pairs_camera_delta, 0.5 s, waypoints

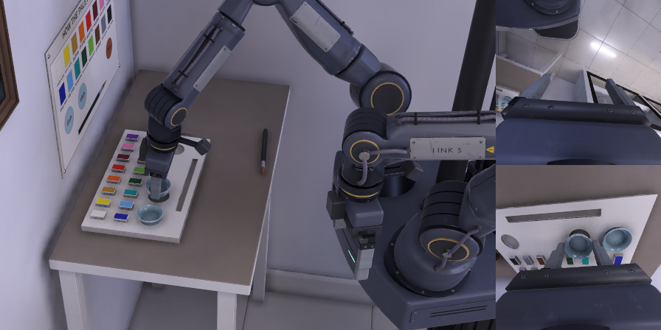R -194 40 1798, -14 70 70, -16 68 -72, 54. L 167 133 1348, -3 78 62, 20 62 -76, 110. Base. Camera 1209, 3 -78 -62

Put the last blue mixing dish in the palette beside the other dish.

R: position x=-1 y=+1 z=+2 rotation rx=+0.3 ry=-0.2 rz=+0.1 grip=-5 | L: position x=+0 y=+0 z=+0 | base forward=+0 left=+0 turn_left=+0.0
